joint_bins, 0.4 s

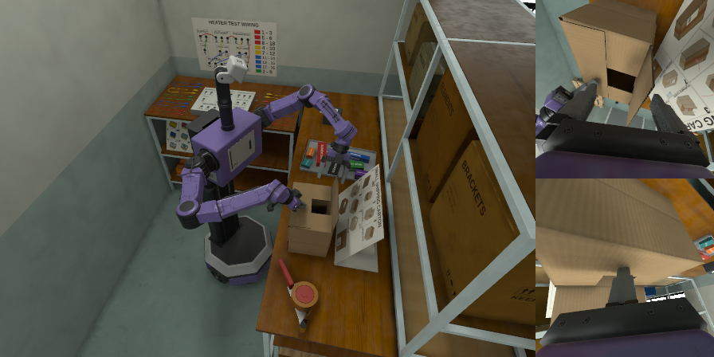R joints 102 54 89 108 -57 -66 9, 538 -88 221, 30 57 -76, -89 46 0, 0. L joints 129 24 57 71 -6 -82 -6, 588 57 301, 7 -51 -86, 89 43 -18, 94. Torso joints 785. Base. Camera 927 -859 1276, -42 56 -72, 81 59 -1

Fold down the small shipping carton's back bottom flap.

128 128 128 128 128 128 128 0 141 134 124 160 118 149 136 255 128 128 128 128
